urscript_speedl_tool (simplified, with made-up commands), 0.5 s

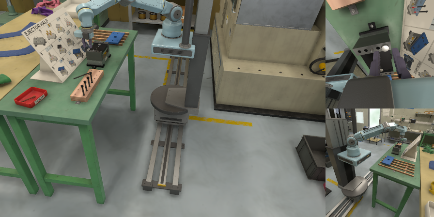R -413 644 1367, -1 100 0, -99 -1 13, 26. Base. Camera 1597, 3 63 78, 100 -4 0

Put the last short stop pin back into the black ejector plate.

speedl(in_tool([0.001, 0.005, 0.030, 0.00, 0.00, 0.00]), a=5)
rq_move(254)
set_base([0.000, 0.000, 0.000])
